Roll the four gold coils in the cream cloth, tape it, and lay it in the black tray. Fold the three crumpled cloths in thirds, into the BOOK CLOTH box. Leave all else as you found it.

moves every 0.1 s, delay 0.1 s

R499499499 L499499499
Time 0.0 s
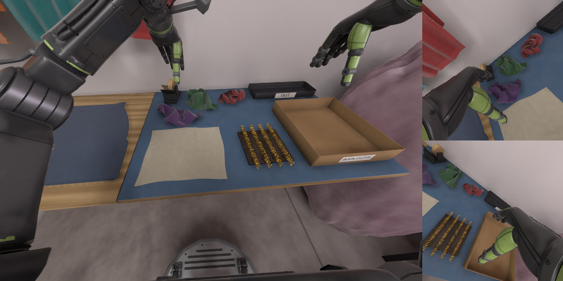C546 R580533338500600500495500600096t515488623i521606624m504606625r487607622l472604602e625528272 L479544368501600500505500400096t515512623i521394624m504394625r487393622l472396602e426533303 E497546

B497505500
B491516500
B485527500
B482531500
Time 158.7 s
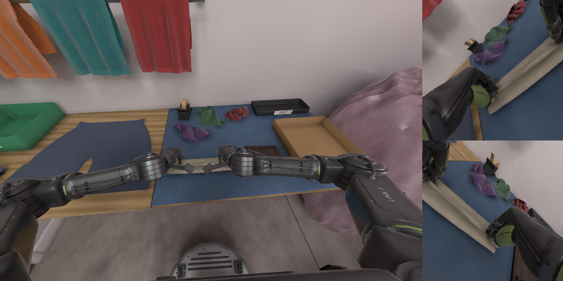C546 R520630339499599517478484596000t515541625i523550626m504550626r487547622l472549609e602582296 L468630337499599517493517402000t516456622i522444625m504447625r487449622l473447609e395583278 E497546

hold
L500500499
R500499499
hold
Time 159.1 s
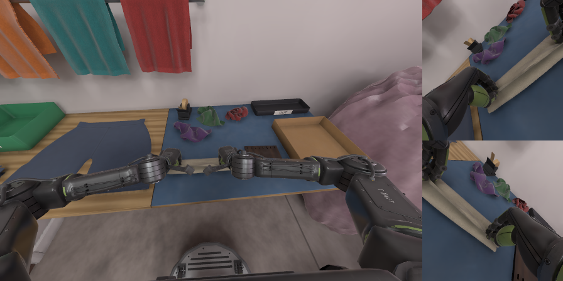C546 R520631338499599517478483596000t515541625i523550626m504550626r487547622l472549609e602583295 L468630336499599517493517402000t516456622i522444625m504447625r487449622l473447609e395583277 E497546

Ri497489496m501494497
R500497499499500500500t501512494i498497498m500501498r499506501l499506501 L501497499499500500500t500496498i499504498m500498499r500495500l499495501
R500495500497501500500t500494499i498511501m500514501r499516501l498515501 L501495500497500500500t499511502i499493500m500488501r500489500l499488501
R499494501495501500500t500481500i499519500m500519501r499524500l500522501 L500494501495499499500t499522502i499485500m500486500r500477501l500480500
R499494501492501500500t501478501i499518500m500514500r500520500l501516500 L500494501493499499500t499524503i500484501m500486501r500483500
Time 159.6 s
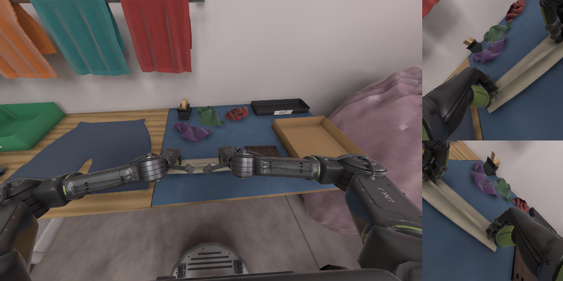C546 R520630338499599515479485597000t514542624i522553626m504554625r487553622l471555610e601582296 L468630336499599515493514401000t516457622i521443625m504443624r487445622l472442610e395583278 E497546

R499494501491501501500i499514499m500511499r501511499l501508499 L501494501491500499500t500515501i500490500m500491500r500489499e502490508
R499494501491501501500t500494500i500506499l501506499 L501495502491500498500l501496499e502490508
R499496502491501501500l501504499 L501495503491499497500t500501500
R499496503491501501500 L501496503491499497500
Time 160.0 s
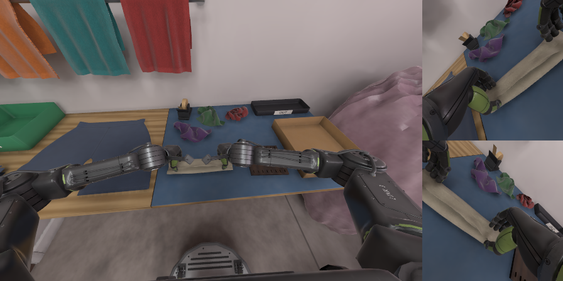C546 R519628339498600502480497598036t515521625i521572625m504571625r487573622l472572610e600580298 L469628337501600503494503400036t515479624i521428625m504428625r487427621l472426610e396579281 E497546

R498496504491501502500 L501496504491499497500l500499500
R498498504490501502500 L501497505491498497500
R499498505491501502500 L501498505492498497500
R500498505492501502500e497493504 L501499504493499497500
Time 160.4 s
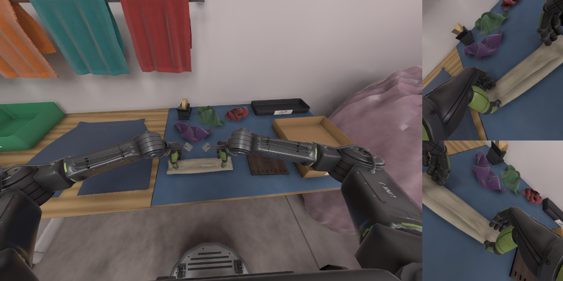C546 R519627340496599488482511598037t515521625i521573625m504573625r487573621l472575609e598578299 L469627338506599489496489401037t515479624i521427625m504428625r487427621l473425609e397577283 E497546

R500498504494501502500e498495503 L500499503494499497500
R500499502496500502500 L500498502496499498500
R500500500498500501500
hold
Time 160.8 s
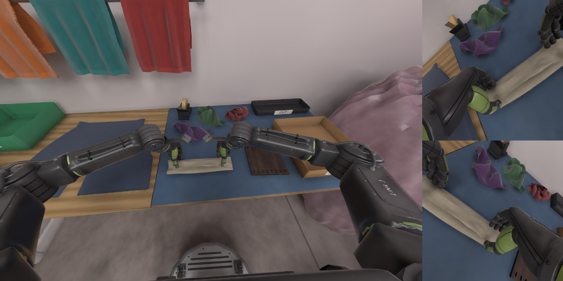C546 R518627341493597478482520596037t515521625i521573625m504573625r487573621l472575609e598576300 L470626340510597479497480402037t515479624i521427625m504428625r487427621l473425609e398577284 E497546

L500499500
hold
Rt500497500i500503500m500503500r500503500l500503500 Lt500506500i500494500m500494500r500494500l500494500
R499499498502499500500 L501499498501501500500
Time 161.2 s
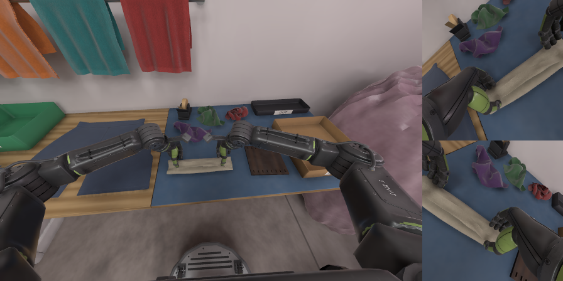C546 R518627342493597478483520596037t515521625i521573625m504573625r487573621l472575609e598576300 L469626340510597479497480402037t515479624i521427625m504428625r487426621l473425609e398577285 E497546

R498498496503499500500r500503500l500503500 L502499496503502500500m500495500
R496499493506497500500 L504499494506503500500
R494499492509496501500 L505499492508504501500
R493499490511495501500 L506499491510506501500
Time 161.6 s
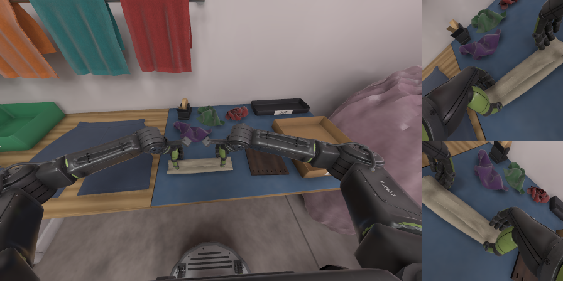C546 R517627340493599484479514597042t515518625i521575625m504575625r487576622l472578609e598577300 L471626339509598485493486401048t515485624i521421625m504422625r487421621l473419609e398577283 E497546

R493499490511494500500 L507500490511507501500
R492499490511494500500 L506500491511506501500
R492499491511494501500 L506499492510506501500
R493500492510495501500 L506499494509506501500
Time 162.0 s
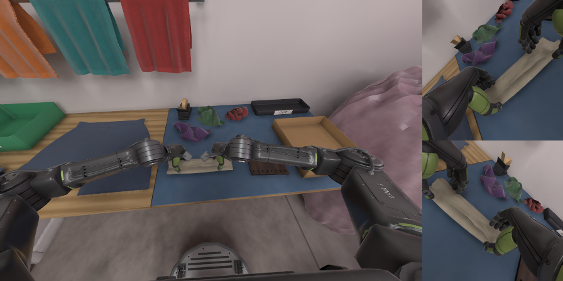C546 R513627337493600500471498596042t515518625i521575625m504575625r487576622l472578609e599579299 L473627336507600500485501401049t515485624i521421625m504422625r487421621l473419609e395579281 E497546

R494500494509496501500 L505500494508505501500
R494500495508496500500 L504501495508504501500
R495500496507496500500 L504500496507504500500
R496500496506497500500 L503500497506503500500
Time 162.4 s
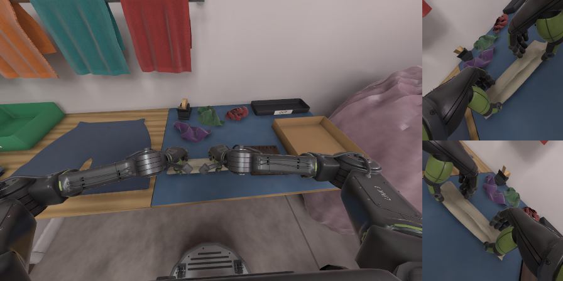C546 R511627335492599513465485592042t515518625i521575625m504575625r487576622l472578609e599582297 L475627334506599512477513404049t515485624i521421625m504422625r487421621l473419609e394581278 E497546

R497500496505498501500 L503500498505503501500
R497500497504498501500 L502500498503502501500
R499501499503498500500 L502501498502502500500
R499502499502499500500 L501503499502501500500
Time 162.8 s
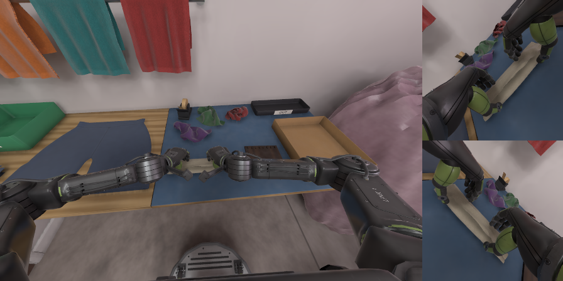C546 R509628335491598519462479590042t515518625i521575625m504575625r487576622l472578609e599584296 L476627334506598518473519405049t515485624i521421625m504422625r487421621l473419609e394583277 E497546

R500504500 L501504500e500500500
R500509501 L501508501e501502500
R500512502 L500511502e502504499
R500511502 L500512501e501504499
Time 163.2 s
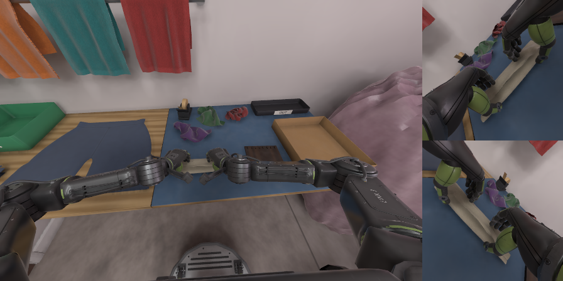C546 R509631335491597520461478589042t515518625i521575625m504575625r487576622l472578609e599586296 L476631335506598519473520406049t515485624i521421625m504422625r487421621l473419609e394584276 E497546

R500506501 L500507501
hold
R501500499
hold
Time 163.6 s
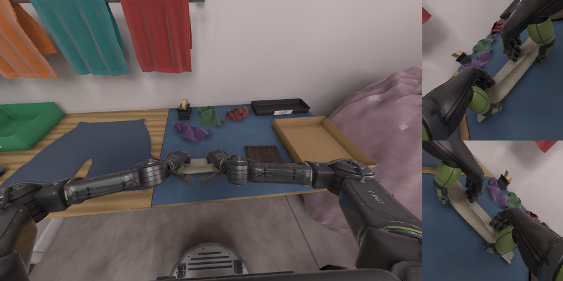C546 R509634336491597520461478589042t515518625i521575625m504575625r487576622l472578609e599587295 L476633335506598520473520406049t515485624i521421625m504422625r487421621l473419609e394585276 E497546

hold
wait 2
R500500500 L500500500i500500501
hold
R500500499
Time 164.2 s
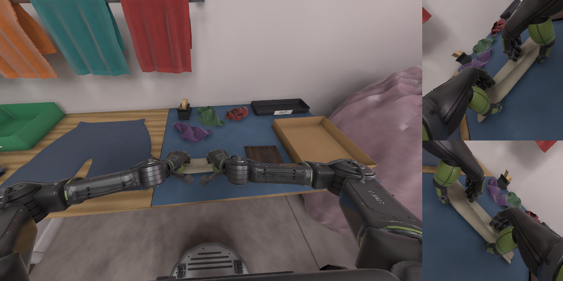C546 R509634336491597520461478589042t515518625i521575625m504576625r487576622l472578609e599587295 L476633335506598520473520406049t515485624i521421626m504422625r487421621l473419609e394585276 E497546

R500501499
hold
L500501499
Li501501499
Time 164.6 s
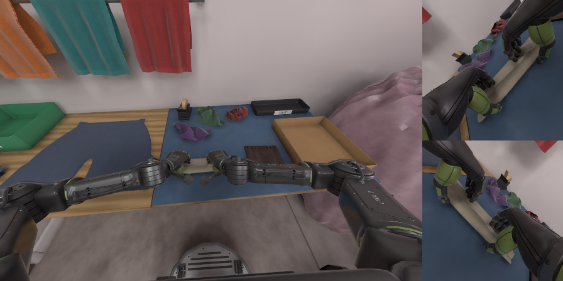C546 R509634336491597521461477589042t515518625i521575625m504575625r487576622l472578609e599588295 L476633335506598520473521406049t515485624i521421626m504422625r487421621l473419609e394585276 E497546

hold
hold
Rm501501501 L501500499
R501500499501500500500t500512500i500490501m500490501r500489500l500489500 L501500498500500500500t500489500i500511500m500510500r500511500l500510500
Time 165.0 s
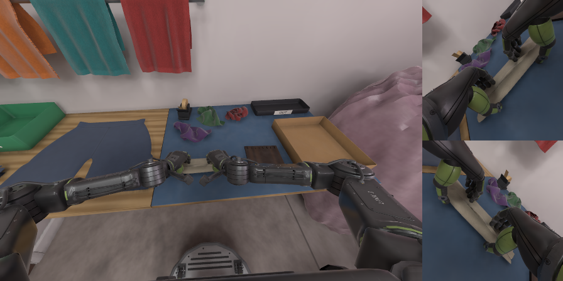C546 R509634336491597521461477589042t515518625i521575625m504575625r487576622l472578609e599588295 L476633336506598520473521406049t515485624i522421625m504422625r487421621l473419609e394585276 E497546

R501500498502500501500t500513500i500489501m500489501r500488500l500488500 L501500497502500499500t500488500i499512500m500512500r500512500l500512500
R501501496503500501500i500489500m500489500r500489500l500489500 L500501495503500499500t500488500i499512500m500512500r500512500l500511500
R502502496503500501500t500505499i500497499m500498499r500494500l500494500 L499502495504500499500t500499500i499500500m499500500r500505500
R502502497503500501500t501509497i499495498m500497498r500495500l500495500 L499502496504500499500t501494499i500503500m500501500r500504500l500504500
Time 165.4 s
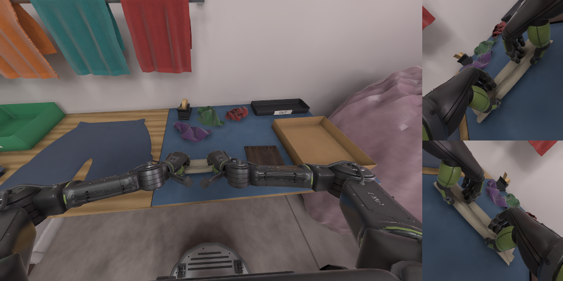C546 R509634336490596524461473588022t515529625i521566626m504565626r487564622l472566609e599589294 L476633335507597523473525407027t515474625i521432625m504432625r487433621l472431609e394586275 E497546

R502502496503500502500t501511497i499494498m500496499r500496500 L499502496504500499500t501489497i500506498m500503499r500504500l500504500
R502501496504500502500 L499501495503500499500
R502501496504500501500 L499501495503500499500i500506499
R502502496503500501500 L499501496504500500500
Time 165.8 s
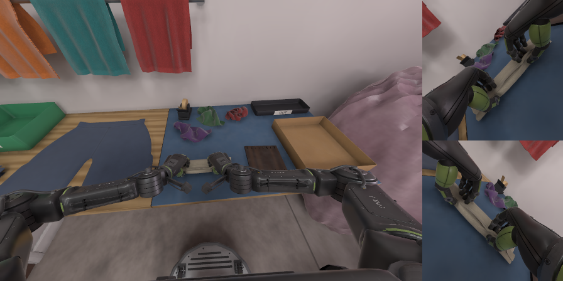C546 R509634335487595530462468586011t516537623i521562624m504565625r487560622l472562609e601590292 L476634333509595529473530409018t516467623i521434624m504433625r487437621l472435609e393588272 E497546

R502502497503501502500i500497499r500499500l500499500 L499501496504500499500m500502500l500501500
R502501496503501502500 L499501495504500499500i500504499r500501500
R502501496503500501500i500497500m500496499 L499501495504500499500t500498500m500503500l500501500
R502501497503500501500 L499501496503500499500t500498500r500502500l500501500
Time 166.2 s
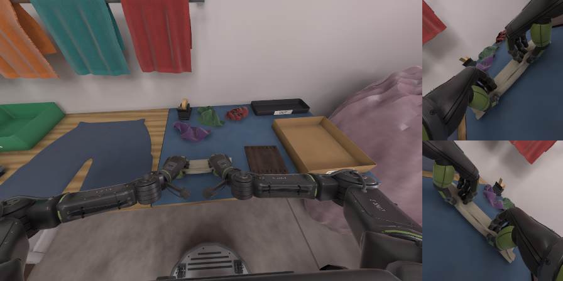C546 R509634333485593534463463585009t516538622i521561624m504564625r487559622l472561609e602592290 L476634332511593535473536411014t516464622i521436625m504434625r487438621l472436609e392589269 E497546

Rr500499500l500499500 L500500497t500498500l500501500
L500500498t500498500i499503500m500503499l500502500
Rt500501500 Lm500503499r501502500
Rt499500501i500499500r500499500 Lt500498499m500503499
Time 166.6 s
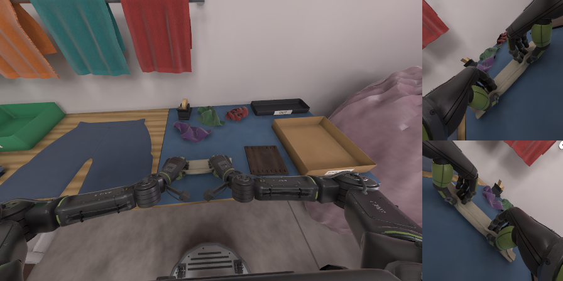C546 R509635333484592536463460584008t516538622i521560625m504563625r487558622l472560609e602593289 L476634331512592537474538412012t516463622i521438625m504435625r487439622l472438609e391590268 E497546

Rt499499501m500498500l501499500 Lt500497499i500503499m500503499r500502500l500501500
Rt499498501 Lr500502500
Rr500499500l500498500 Li500503499m500503500
hold
Rt500499500r500499500
R501501499t500498500i500500501 Ll500501500
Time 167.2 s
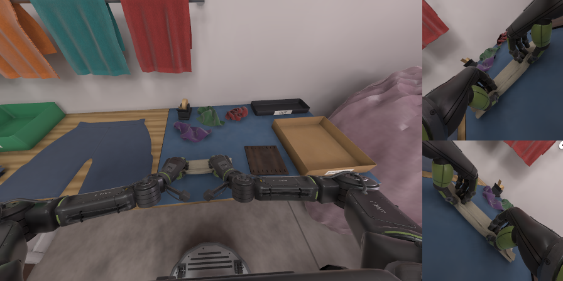C546 R509635333484592536463460584011t515535624i521560625m504563625r487556622l472558609e602593289 L476634331512592537474539412009t516462622i521439624m504437625r488441622l472439609e391590268 E497546

Lt500499500i500502500
hold
Ri500500499r500499500 Lr500501500
Lt499501501i500501500
Lm500502500
R501501498r500502500l500501500 L500501498t499502501i500499500m500501500r500500499l500499500
R501501497t500498501i500501501m500499500r500505500l500505500 L500501497500499501500t499505501i500498500m500499500r500496500l500496500
R501500495t500497501r500507500l500507500 L500501495t499506501i500497501r500494500l500494500
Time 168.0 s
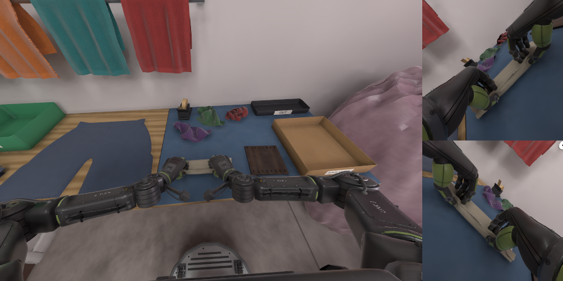C546 R509635333484592537463460584013t515534624i521561625m504563625r487556622l472558609e602593289 L476633331512592537474539412011t516464623i521439625m504437625r488442622l472440609e391590268 E497546

R501499494i500501500 L500500494500500500500t500506501m500499500l501494500
R501499493 L500499493i500498500
R501498493 L500498493l500499500
R501496494 L501496494i500499500
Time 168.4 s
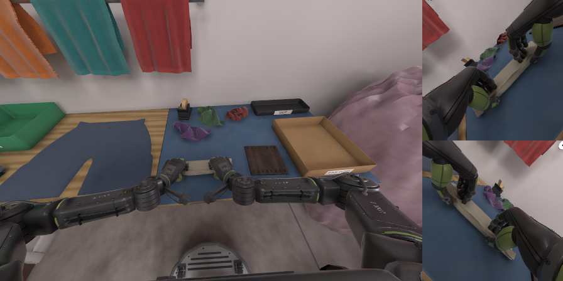C546 R510635331484592536463461584016t515532625i521562625m504562625r487563622l472565609e603594288 L476634329511592537474539412020t515470625i521436626m504435626r488436622l473433609e391590267 E497546

R501495494 L501495494
R500495495m500501500 L501495495
R500496497 L500496496i500501500
R500497498 L500497498
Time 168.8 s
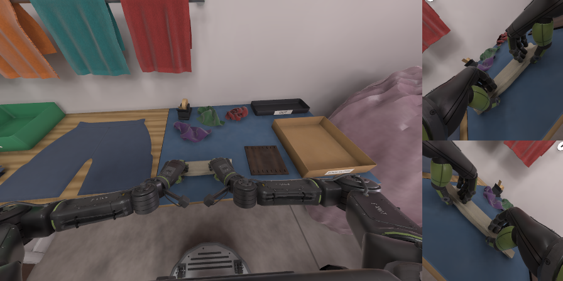C546 R510633329484592536463461584016t515531625i521562625m504562625r487563622l472565609e603594287 L476632327511592537474539412021t515471625i521435626m504435625r488436622l472434609e390590266 E497546

hold
hold
hold
R501497499t500492500i500507500m500507500r500508500l501508500 L501497499t500505500i500494500m500495500r500494500l500494500
R501495498e501496503 L501495498
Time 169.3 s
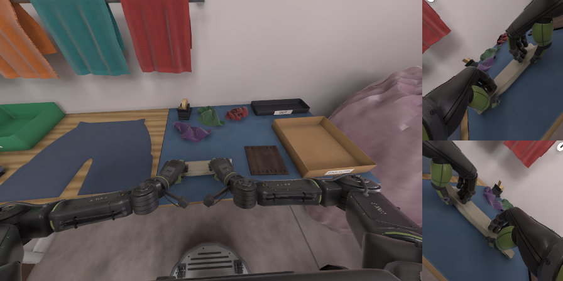C546 R510633328484592536463461584016t515531625i521562625m504563625r487563622l472565609e603594287 L476632327511592537474539412020t515471625i521436626m504435625r488436622l472434609e390590266 E497546

R501492498i500506500e501494504 L500492497
R501490497 L499490497m500498500
R501488498 L499489498
R502489499 L499489499t500501500
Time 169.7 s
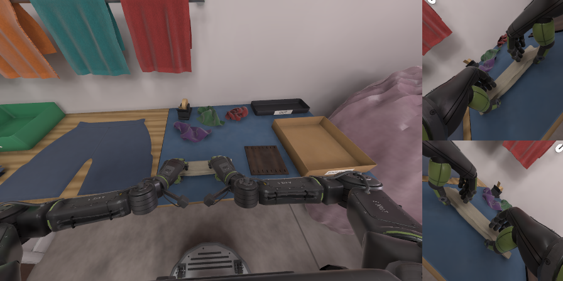C546 R510630328484592536463461584031t515524625i521569625m504570626r487571622l473573609e603592289 L476629326511592537474539412030t515476625i521430626m504430625r488430622l472428609e390589266 E497546

R502490501 L498490501499499500500e498492505
R502491502499501500500 L498491502
R503491504497503499500 L498491504498497501500
R503492505497504499500 L497492505497496501500
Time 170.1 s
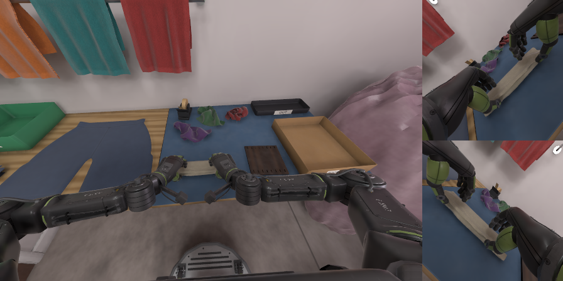C546 R511626328485592536464461585031t515523625i521570625m504570626r487571622l473573609e604590290 L475625326511593536475538411031t515476625i521430626m504430625r488430622l472428609e389586268 E497546

R503493507497504498500 L497493507497496501500
R503494508496504498500 L496494508497496501500
R503495506496503499500 L497495506497497501500
R502496503498502499500 L499496503498498501500
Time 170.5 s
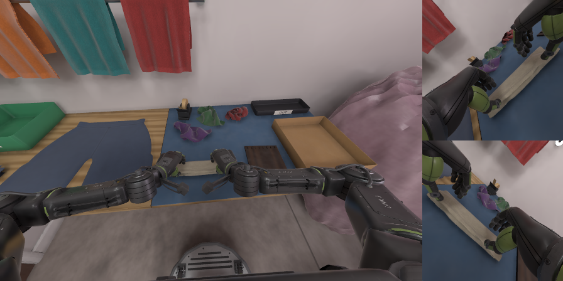C546 R512623331489594531468467589031t515523625i521570625m504570626r487571622l473573609e602588292 L473622329507594532480533408032t515476625i521430626m504430625r488430622l472428609e390585271 E497546

R501498501 L500497501
hold
hold
hold
Lt500501500i500498500m500501499
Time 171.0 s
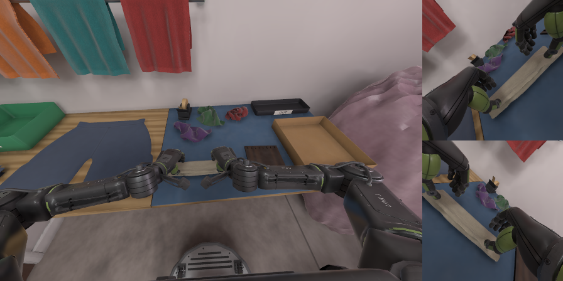C546 R513622332490595530469469590031t515523625i521570625m504570626r487571622l473573609e602587293 L473622330506595531481531407032t515476625i521430626m504430625r488430622l472428609e391584272 E497546

Lt500508501i499489502m500509494r500505497l501501500
Lt500521501i497478501m501522478r501521485l503514495
Lt500530499i495470498m502522464r502528467l507530480
Lt500527497i495477497m502515460r502523454l506531462
Lt500517497i497486497m501505476r502509461l505516461
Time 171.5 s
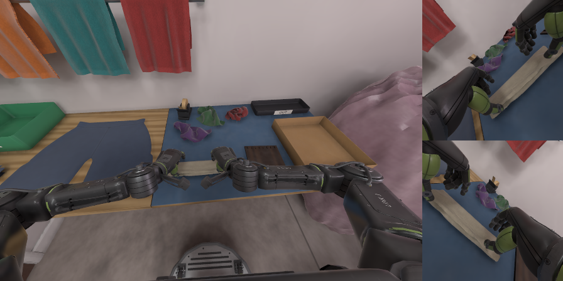C546 R513623332490595530469469590031t515523625i521570625m504570626r487571622l473573609e602587293 L473622330506595531481531407051t515495626i518408627m505451603r489451605l474445603e391584272 E497546

Lm500503490r501501480l501503474
Lm500500494r500499494l500500490
Lr500500498
L500498501t500483502i500511502l500500496
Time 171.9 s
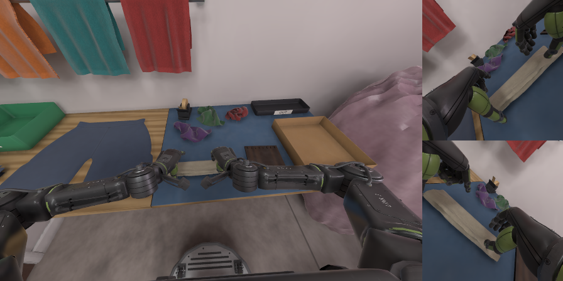C546 R513623332490595530469469590031t515523625i521570625m504570626r487571622l473573609e602587293 L473622330506595531481531407072t515512623i515394624m506457577r490460568l479461563e391584272 E497546

L499496504500499500500i500511502r500500499
L498493508501498500500t500485501i500512501
L497489513503498500500t500490500
L496485520504498499500t500489500i500502498
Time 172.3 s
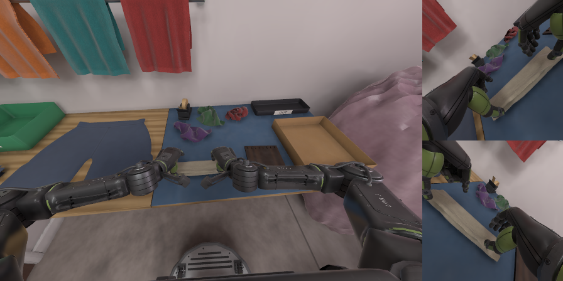C546 R513623332490595530469469590031t515523625i521570625m504570626r487571622l473573609e602587293 L472620332506595531482532407049t515496625i515408627m506456574r490460566l479461560e391584273 E497546

L495481526505497499500t500488500i500506499
L494480530505496499500t500490500i500509500e504491510
L494480532505496499500t500491500i500511500
L495481534505496500500t500499500i500511500
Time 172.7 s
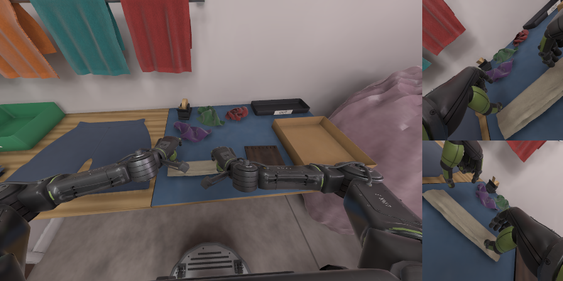C546 R513623332490595530469469590031t515523625i521570625m504570626r487571622l473573609e602587293 L470613343505593537487538408033t515483625i515415626m506456574r490460566l479461560e392581276 E497546

L495483534506496500500t500498500i500510500
L495486534506496499500t500498500i500506500
L494488535505496499500t500497499i500503499e508496511
L495491535505497500500t501490498i501509498m500500498r500499498l500500499
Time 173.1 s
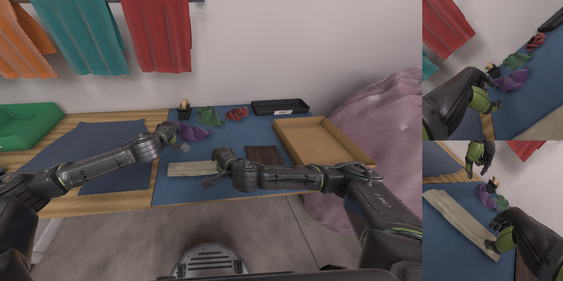C546 R513623332490595530469469590031t515523625i521570625m504570626r487571622l473573609e602588293 L468606359504589545493545411023t515479625i515427626m506456574r490460566l479461560e395580280 E497546

L496493535505497500500t500499500i499501500m500500501r500499500l501500500
L497495535505497500500t500502500m500500501l500500501
L496495536505497500500r500500501l500500501
L496496536505497500500i500499500e515498514
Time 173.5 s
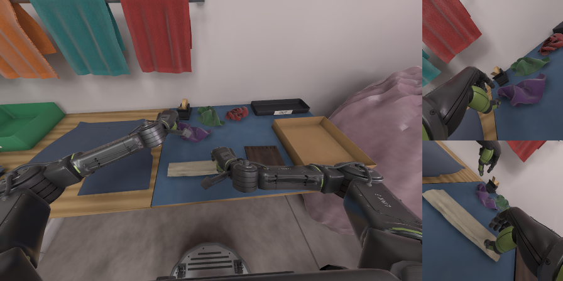C546 R513623332490595530469469590031t515523625i521570625m504570626r487571622l473573609e602588293 L466604375502586550497550414018t515476624i515430625m506456574r490459566l479461560e401580285 E497546

L496496536504497500500
L496496537504497500500
L497496538505498500500
L497497538505498500500
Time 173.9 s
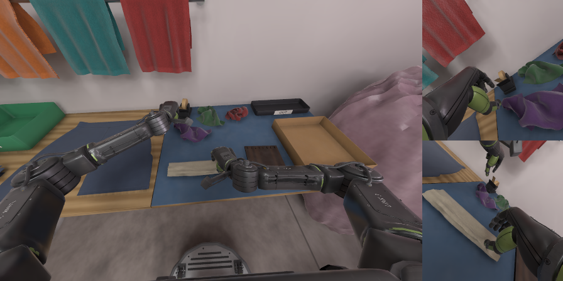C546 R513623332490595530469469590031t515523625i521570625m504570626r487571622l473573609e602587293 L464602391500583555501555417021t515478624i515428625m506456574r490459566l479461560e408579291 E497546

L497498536504498500500
L497498532503498500500e523495514
L498498527503498500500
L499498520
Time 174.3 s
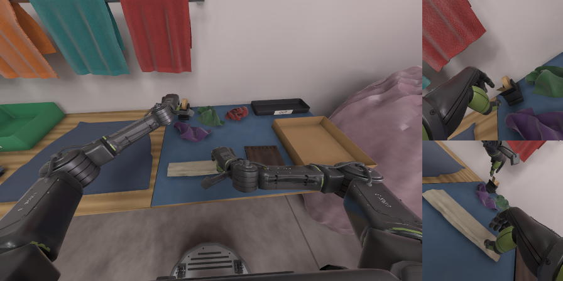C546 R513623332490595530469469590031t515523625i521570625m504570626r487571622l473573609e602587293 L462602407498581559503559420021t515478624i515428625m506456574r490459566l479461560e417578297 E497546

L499499512502499500500
L499498506
hold
hold
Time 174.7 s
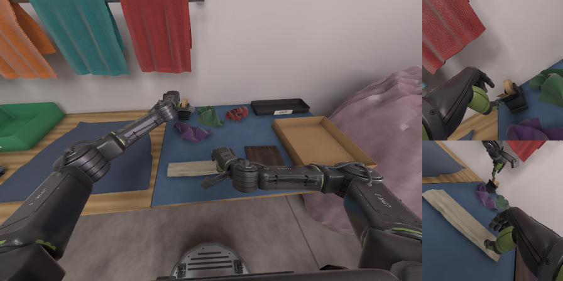C546 R513623332490595530469469590031t515523625i521570625m504570626r487571622l473573609e601587292 L462602414497579561504561421021t515478624i515428625m506456574r490459566l479461560e423577300 E497546

hold
hold
L500502502500501500500
L499505505500502501500
L499509508501503501500
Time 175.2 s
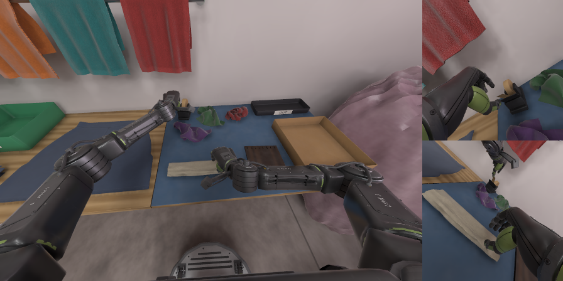C546 R513623332490595530469469590031t515523625i521570625m504570626r487571622l473573609e602587293 L462602415498579561504561421021t515478624i515428625m506456574r490459566l479461560e424577300 E497546

L499510509501503500500
L499512510501504500500
L498511510501504500500
L499509508501503500500
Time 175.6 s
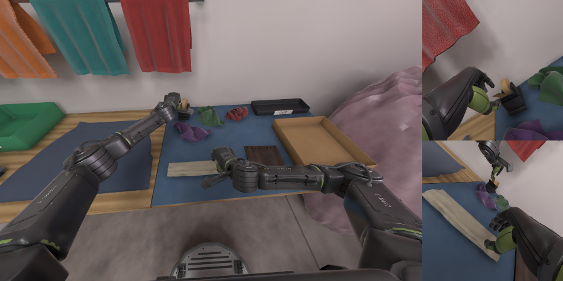C546 R513623332490595530469469590031t515523625i521570625m504570626r487571622l473573609e602587292 L461607419500578562499562422021t515478624i515428625m506456574r490459566l479461560e428578301 E497546

L499506506501502500500
hold
L500500499
hold
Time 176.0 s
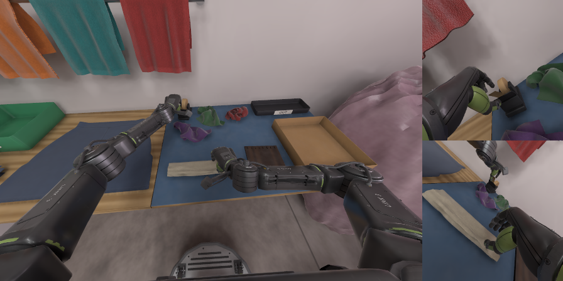C547 R513623332490595530469469590031t515523625i521570625m504570626r487571622l473573609e601587292 L461610422502578563497563422021t515478624i515428625m506456574r490459566l479461560e432579302 E497546

hold
L500499499t500496500i500505500
hold
L500499499500500499500t500496500i500505500
Lt500497500i500505500
